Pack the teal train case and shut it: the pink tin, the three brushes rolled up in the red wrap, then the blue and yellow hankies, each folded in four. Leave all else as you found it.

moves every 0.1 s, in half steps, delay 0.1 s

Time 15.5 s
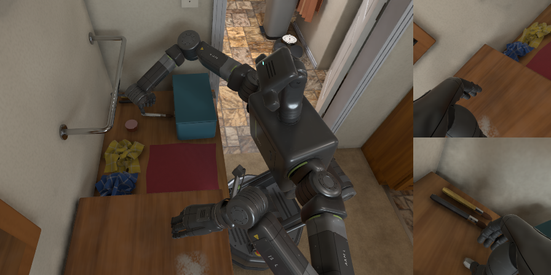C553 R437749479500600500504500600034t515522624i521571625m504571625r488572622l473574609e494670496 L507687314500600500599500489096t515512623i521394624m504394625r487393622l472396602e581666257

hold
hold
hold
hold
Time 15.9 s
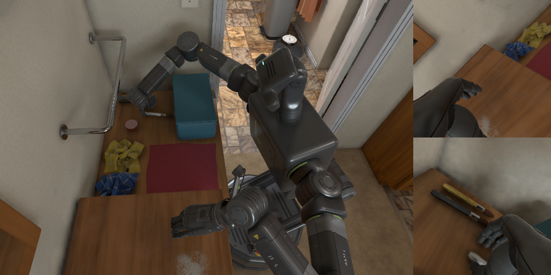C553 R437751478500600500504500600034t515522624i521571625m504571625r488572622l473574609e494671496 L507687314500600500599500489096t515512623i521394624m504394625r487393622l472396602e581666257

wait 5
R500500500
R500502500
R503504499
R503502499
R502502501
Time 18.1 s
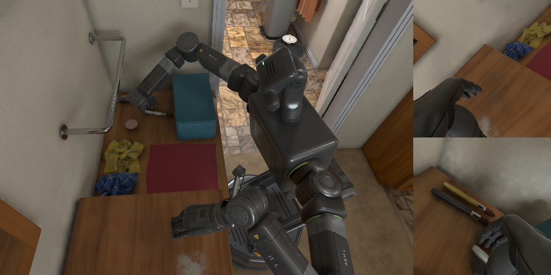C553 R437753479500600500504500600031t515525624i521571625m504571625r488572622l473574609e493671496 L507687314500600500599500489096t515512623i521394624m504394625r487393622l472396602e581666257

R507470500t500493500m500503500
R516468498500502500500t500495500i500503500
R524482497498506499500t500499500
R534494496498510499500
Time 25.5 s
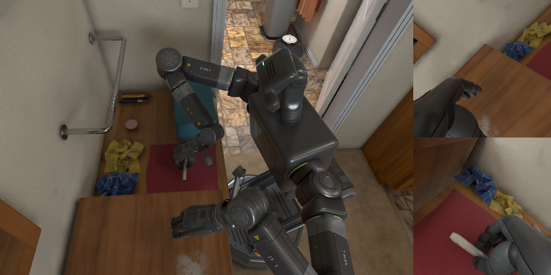C553 R491743394499600500400499493011t514532624i522558626m504559625r487558622l472555609e476662455 L507687314500600500599500489096t515512623i521394624m504394625r487393622l472396602e581666256

R521526497500488500500
R518530498500490500500
R516528498498492499500
R512520501498494499500
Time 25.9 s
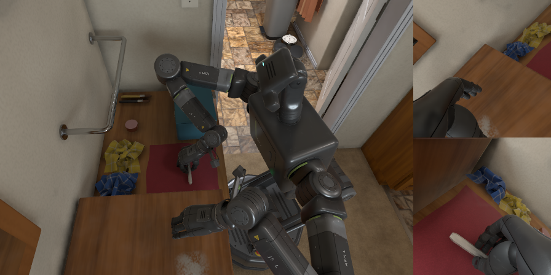C553 R496748393500600500401500484011t514532625i522558626m504559625r488558622l472555609e475666451 L507687314500600500599500489096t515512623i521394624m504394625r487393622l472396602e581666256

R509510501
Re500498493
hold
hold
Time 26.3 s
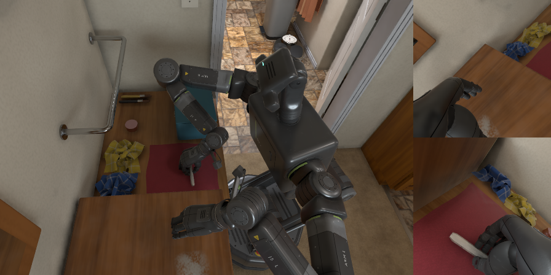C553 R497751393500600500402500481011t514532625i522558626m504559625r488558622l472555609e474669450 L507687314500600500599500489096t515512623i521394624m504394625r487393622l472396602e581666256

hold
hold
R499500504
Rt501515495
hold
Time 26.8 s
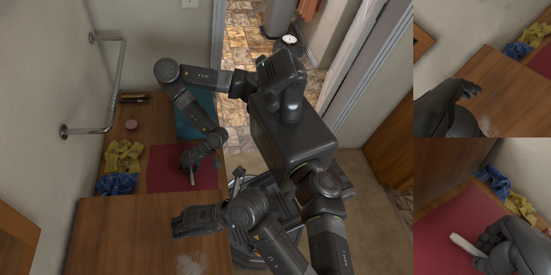C553 R497751393500600500402500481011t514532625i522558626m504559625r488558622l472555609e474668450 L507687314500600500599500489096t515512623i521394624m504394625r487393622l472396602e581666256

hold
R501500503
R499502502
hold
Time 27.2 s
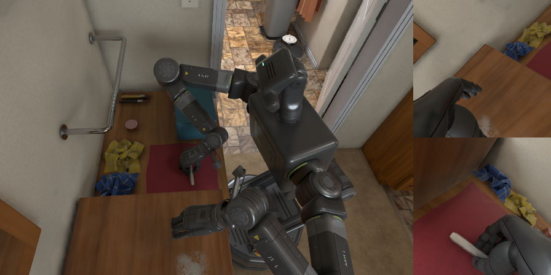C553 R497752393500600500402500481011t515532625i522558626m504559625r488558622l472555609e474669451 L507687314500600500599500489096t515512623i521394624m504394625r487393622l472396602e581666256

R502500501
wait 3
Rt500508498i499495498m500498499r500499500
Rt500499500i500499500m500499500r500499500
Ri500501500m500501500r500501500l500501500
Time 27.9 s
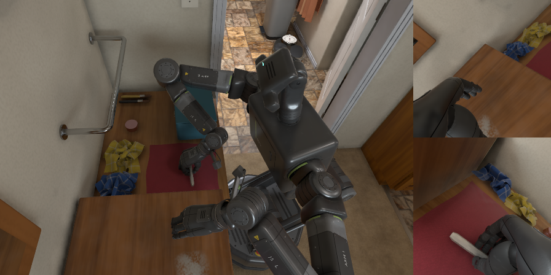C553 R497752393500600500402500481011t515532625i521559626m504559625r488558622l472555609e474669451 L507687314500600500599500489096t515512623i521394624m504394625r487393622l472396602e581666256

Rt500499500i500502500m500502500r500502500l500502500
Rt500499500i500503500m500503500r500503500l500503500
Rt500498500i500503500m500503500r500504500l500504500
Rt500495500i500506500m500505500r500507500l500507500
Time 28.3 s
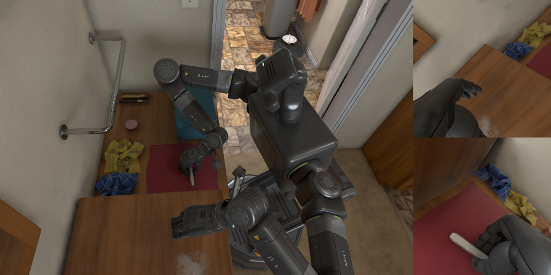C553 R497752393500600500402500481016t515530625i521561626m504561625r487560622l472557609e474669451 L507687314500600500599500489096t515512623i521394624m504394625r487393622l472396602e581666256

Rt500497499m500505500l499510500
Rl500508500
Rl501505500
Rl501502500
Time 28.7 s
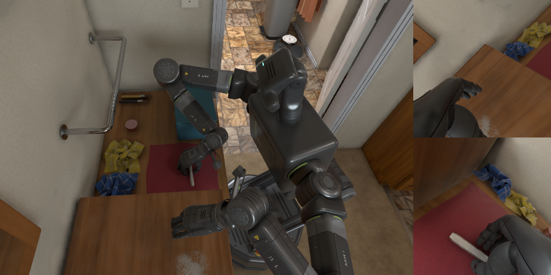C553 R497752393500600500402500481025t514527624i521566626m504566625r487566622l471567609e474669451 L507687314500600500599500489096t515512623i521394624m504394625r487393622l472396602e581666256

Rt500501500
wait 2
R499484502503500492500
R496472502503502485500
R493464500504504483500
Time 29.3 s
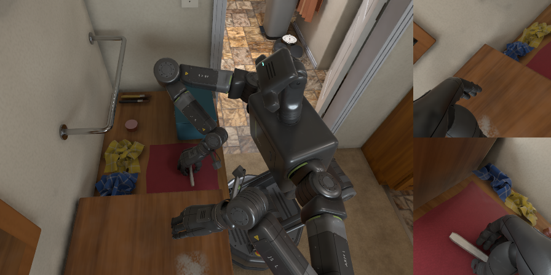C553 R497751393502600500402502481024t515527624i521567626m504566625r487567622l472569609e475668451 L507687314500600500599500489096t515512623i521394624m504394625r487393622l472396602e581666256

R492466502504506483500
R491470503502510489500
R487478508499512497500e508478513
R481482514501516503500
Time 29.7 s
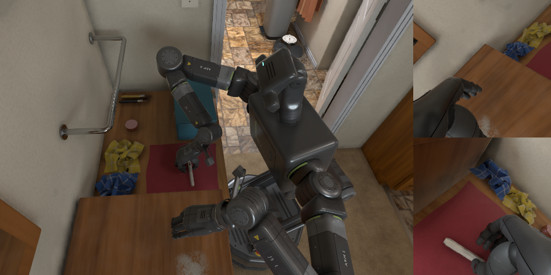C553 R495745393513599502402513486024t515528624i521567626m504566625r487567622l472569609e477661458 L507687314500600500599500489096t515512623i521394624m504394625r487393622l472396602e581666256

R474484516501520506500
R468486522500526507500
R463486526500528507500
R460486531502530508500
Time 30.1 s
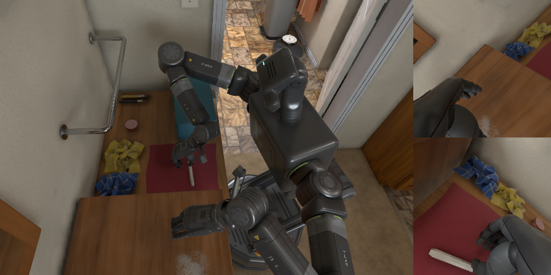C553 R490742396510600501400510500024t515528624i521567626m504566625r487567622l472569609e478659460 L507687314500600500599500489096t515512623i521394624m504394625r487393622l472396602e581666257

R458488534502532508500
R455490535502534508500
R454490536502534508500e506494519
R454492539502534508500e506496519
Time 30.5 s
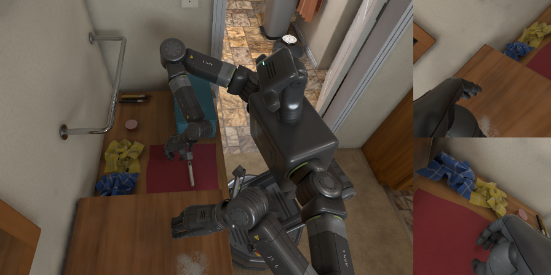C553 R481739403505600500403505523024t515528624i521567626m504566625r487567622l472569609e479659465 L507687314500600500599500489096t515512623i521394624m504394625r487393622l472396602e581666257

R456492540500534507500e509496523
R457494541501534506500
R459494542501532503500
R464500543502530501500
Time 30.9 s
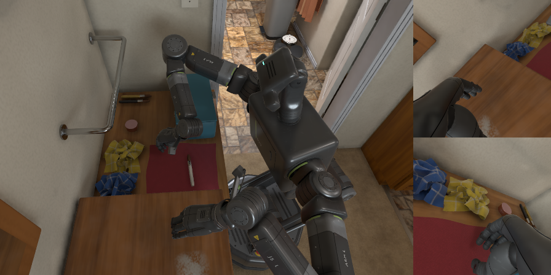C553 R471738411500600500411500546024t515528624i521567626m504566625r487567622l472569609e481658470 L507687314500600500599500489096t515512623i521394624m504394625r487393622l472396602e581666257

R464498546500532500500
R466500550500534500500
R466500557499536502500
R467500562502538501500e513504531
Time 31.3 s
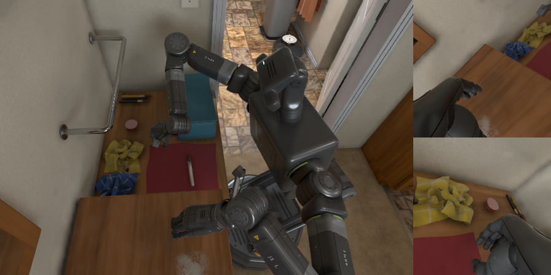C553 R463738420500600500424500565024t515528624i521567626m504566625r487567622l472569609e483660476 L507687314500600500599500489096t515512623i521394624m504394625r487393622l472396602e581666257

R466500564500540500500e514502529
R467500567500538500500e516504530
R468500568500536500500
R467500570502534501500
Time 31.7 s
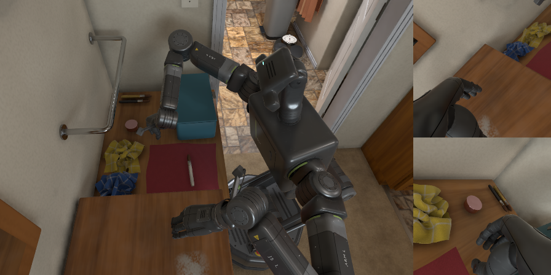C553 R456739433500600500445500583024t515528624i521567626m504566625r487567622l472569609e486661483 L507687314500600500599500489096t515512623i521394624m504394625r487393622l472396602e581666257

R464500570502530501500
R464502570500524500500
R463502569499520502500e518508527
R460504570501516503500e518502524
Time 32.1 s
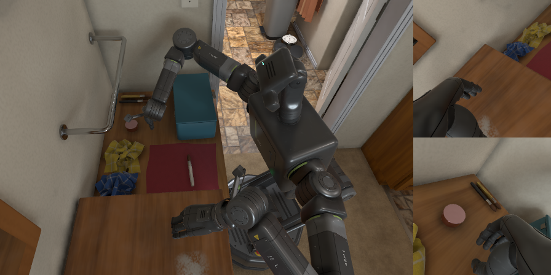C553 R449739448500600500464500593024t515528624i521567626m504566625r487567622l472569609e490663490 L507687314500600500599500489096t515512623i521394624m504394625r487393622l472396602e581666256

R456504572502514501500
R453508577500512500500
R449510579500510500500e513526521
R448510581502510501500
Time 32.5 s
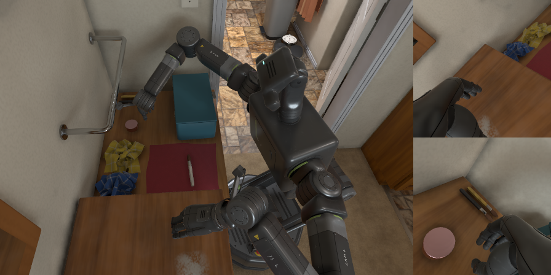C553 R439741463500600500474500597024t515528624i521567626m504566625r487567622l472569609e493665495 L507687314500600500599500489096t515512623i521394624m504394625r487393622l472396602e581666257

R447512582502510501500
R448512581501508503500
R450512577499506502500e501522503
R454510571499506502500
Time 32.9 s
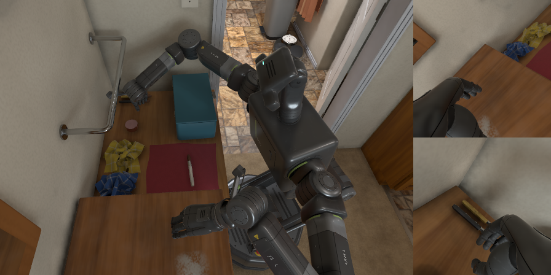C553 R428744480500600500481500598024t515528624i521567626m504566625r487567622l472569609e495669497 L506687314500600500599500489096t515512623i521394624m504394625r487393622l472396602e581666257

R461510561502506501500
R467508548502504501500
R474504535501504503500
R487500520
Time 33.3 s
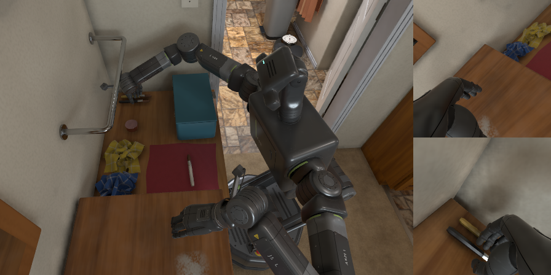C553 R419747493500600500485500599024t515528624i521567626m504566625r487567622l472569609e493673496 L506687314500600500599500489096t515512623i521394624m504394625r487393622l472396602e581666257

hold
hold
hold
hold
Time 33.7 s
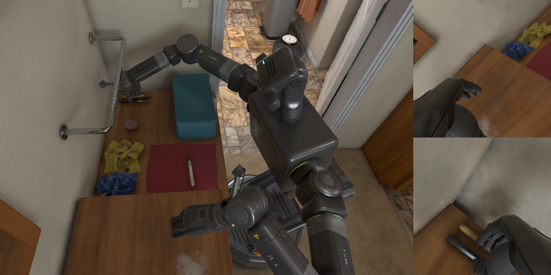C553 R417747496499600500486500599024t515528624i521567626m504566625r487567622l472569609e493673495 L507687314500600500599500489096t515512623i521394624m504394625r487393622l472396602e581666257

hold
hold
R504496498
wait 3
R501504498
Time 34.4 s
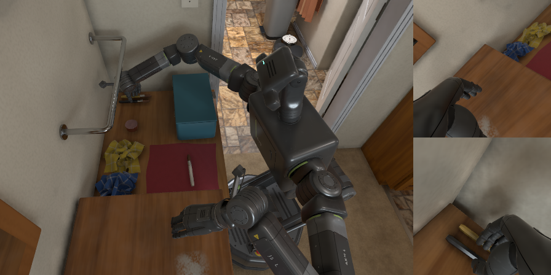C553 R418747495499600500486500599024t515528624i521567626m504566625r487567622l472569609e493673495 L507687314500600500599500489096t515512623i521394624m504394625r487393622l472396602e581666257

R503512499501500498500
R503518499
R503518499
R503516499
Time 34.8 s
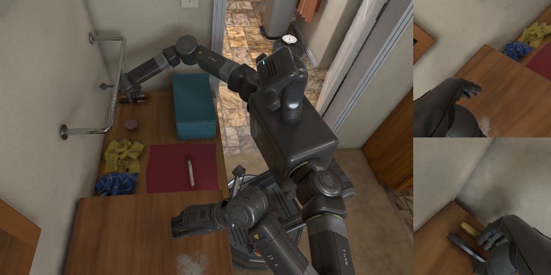C553 R418750495500600500486500599024t515528624i521567626m504566625r487567622l472569609e492674495 L506687314500600500599500489096t515512623i521394624m504394625r487393622l472396602e581666257

R503512499
hold
hold
R502506501498500499500
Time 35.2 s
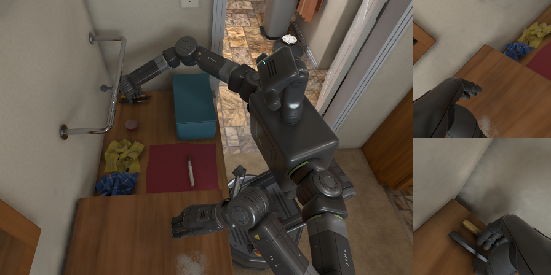C553 R418752495500600501486499599024t515528624i521567626m504566625r487567622l472569609e492675494 L507687314500600500599500489096t515512623i521394624m504394625r487393622l472396602e581666257

hold
Rm501501501
R504504501i500498499r500498500l500498500
R504502498t501505499i500495499m500500501
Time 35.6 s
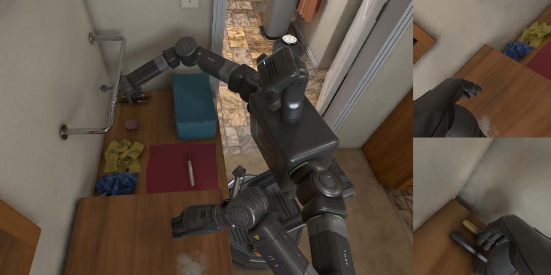C553 R418752495500600501486499599023t515528624i521567626m504565625r487567622l472569609e491675494 L507687314500600500599500489096t515512623i521394624m504394625r487393622l472396602e581666257

R502500497t501510498i499493498m500499500
R502502497t501513496i499493498m500498499
R504502498t501511497i500494498m500498499
R503502499t500503499i500497499r500495500l500495500
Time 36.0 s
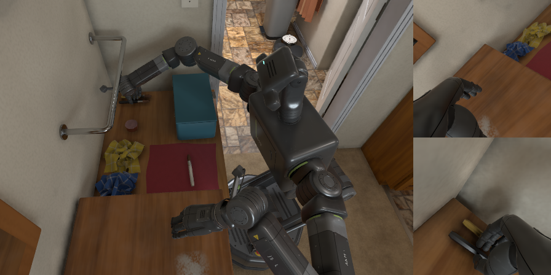C553 R418752495500600501486499599012t515535622i521561624m504563624r487565622l472567609e492675494 L506687314500600500599500489096t515512623i521394624m504394625r487393622l472396602e581666257

R503504499t500499501i500497500m500502501
hold
Rr500498500l500498500
Rt500502500m500501501r500498500
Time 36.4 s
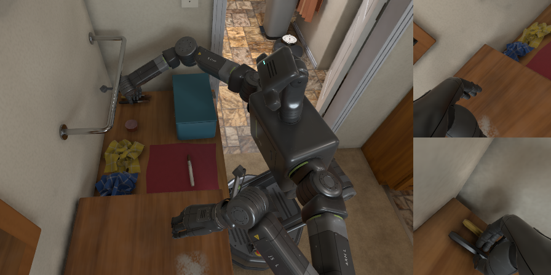C553 R418752494500600501486499599013t515534623i521561625m504563624r487560622l472562609e492675494 L507687314500600500599500489096t515512623i521394624m504394625r487393622l472396602e581666257

Rm500500501l500499500
Rl500499500
Rt500503499i500496499r500498499l500498500
R503502499
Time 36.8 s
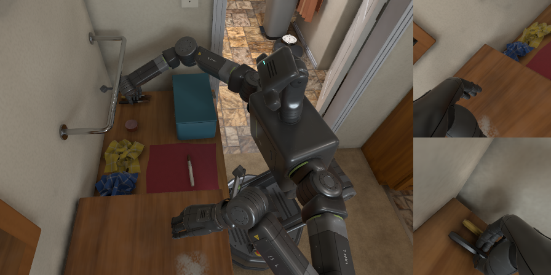C553 R418752494500600501486499599012t515534623i521561625m504562625r487559622l472561609e492675494 L507687314500600500599500489096t515512623i521394624m504394625r487393622l472396602e581666257

hold
Rr500499500
hold
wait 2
R503496499
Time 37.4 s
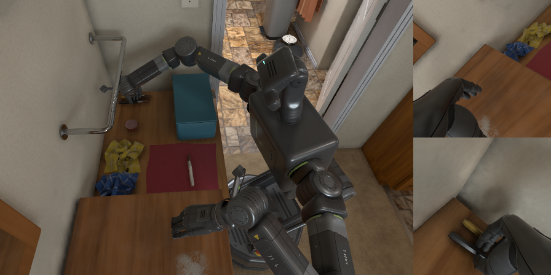C553 R418752494500600500486500599012t515535623i521561625m504562625r487558622l472559609e492675494 L507687314500600500599500489096t515512623i521394624m504394625r487393622l472396602e581666257

R503490499
R503482495t501503500m500499500
R504474491r500499499
R504470483t500502500i500499500
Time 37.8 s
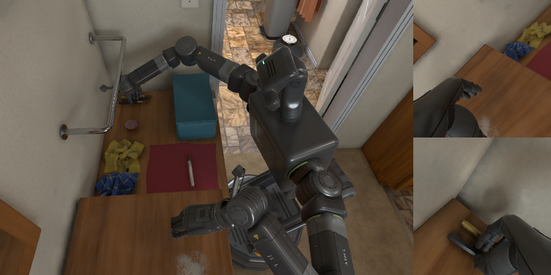C553 R418750494500600500486500599009t515536623i521558624m504563625r487558622l472559609e492675494 L506687314500600500599500489096t515512623i521394624m504394625r487393622l472396602e581666257

R505470482t500503499i500498500m500498499l500499500e497486498
R505480486t499500501i500500501m500496500r500496501l500494500e496484495
Ri500499502e498492496
R501496498t499499502i500498501m500497501r500496500
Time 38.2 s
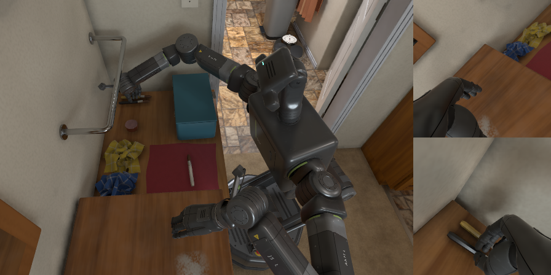C553 R419746491500600500486500599005t516539623i521556624m504560624r487556621l472558609e492672494 L507687314500600500599500489096t515512623i521394624m504394625r487393622l472396602e581666256

Rt500502501i500496500m500496500r500496500
Rt500503500i500494499m500496500
Rt500495500i500506500m500504500r500508500l500508500
Rt500488500i500514500m500511500r501511500l500513500
